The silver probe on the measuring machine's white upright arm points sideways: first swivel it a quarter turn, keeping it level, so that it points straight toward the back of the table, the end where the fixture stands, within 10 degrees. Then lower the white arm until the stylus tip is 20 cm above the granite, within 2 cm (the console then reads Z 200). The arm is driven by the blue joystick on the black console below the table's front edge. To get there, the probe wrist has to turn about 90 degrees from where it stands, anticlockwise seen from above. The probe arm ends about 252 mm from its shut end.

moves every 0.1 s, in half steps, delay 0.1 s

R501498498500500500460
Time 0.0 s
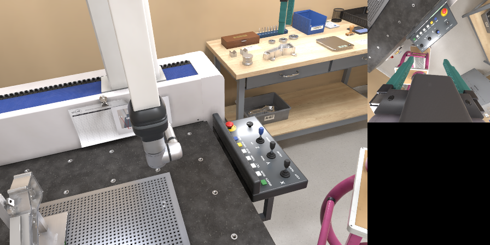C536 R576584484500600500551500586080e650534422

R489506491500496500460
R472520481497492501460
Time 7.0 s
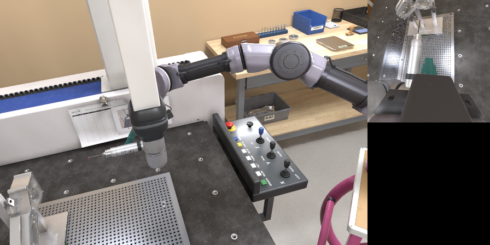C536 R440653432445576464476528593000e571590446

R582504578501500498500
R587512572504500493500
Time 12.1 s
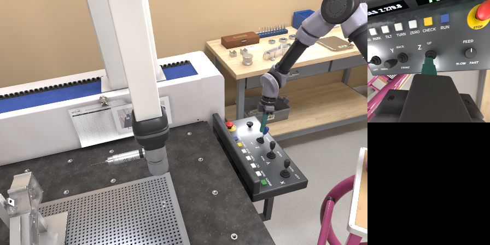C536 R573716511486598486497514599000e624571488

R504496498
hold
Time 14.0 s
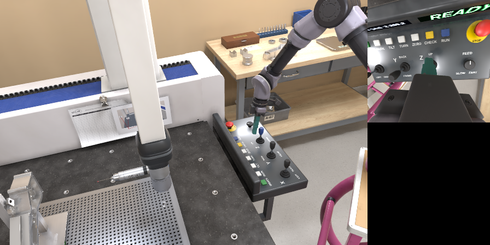C536 R563715509486598486497514599000e617572485

R483436494500500500540
R476426490500500500540
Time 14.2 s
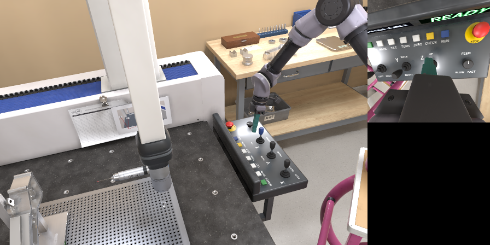C536 R562710509486598486497514599024e618568482

R470418489500498500540
R467420489500498500531
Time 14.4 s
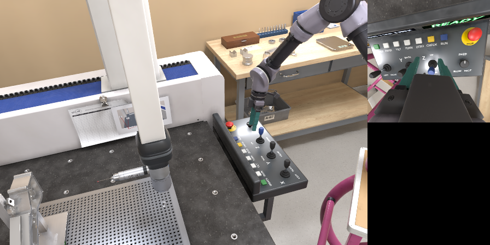C536 R558699508486598486496514599078e619564478

R468432490500500500500
R473446491
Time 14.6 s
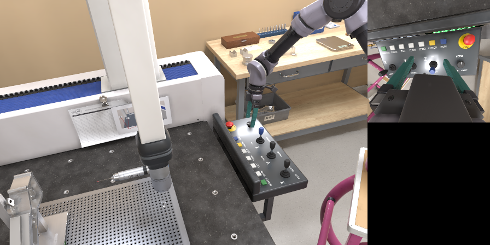C536 R555692507486598486496513599080e619561474

R479460492
R485474493
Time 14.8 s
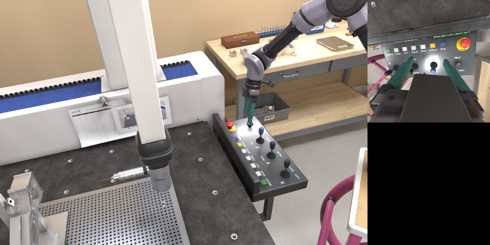C536 R552688506486598486496514599080e619560472

R491486495
R498494496
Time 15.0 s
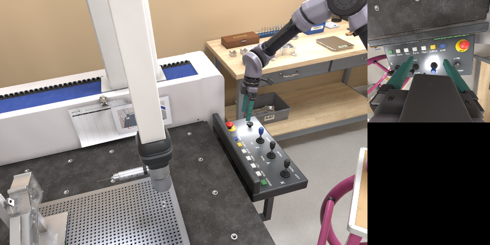C536 R551686506486598486497514599080e619560472

hold
hold
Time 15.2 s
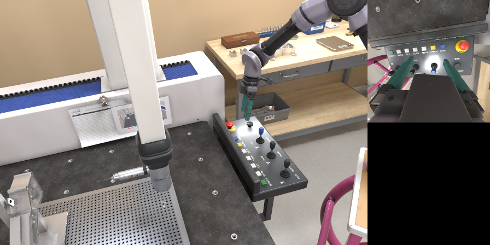C536 R551686506486598486496514599080e619560472

hold
hold
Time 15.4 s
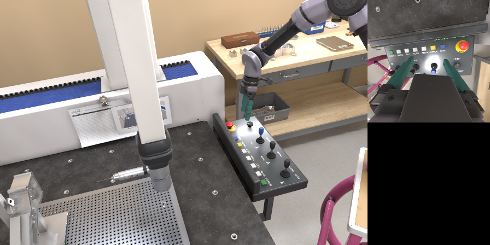C536 R551686506486598486496514599080e619560472

hold
hold
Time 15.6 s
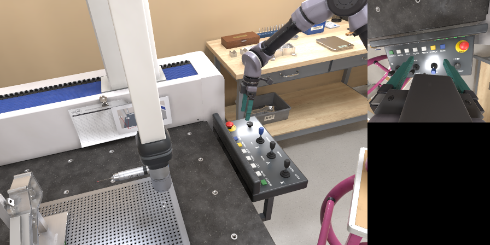C536 R551686506486598486496514599080e619560472

hold
hold
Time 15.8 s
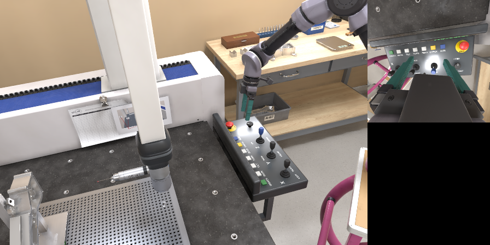C536 R551686506486598486496514599080e619560472

done
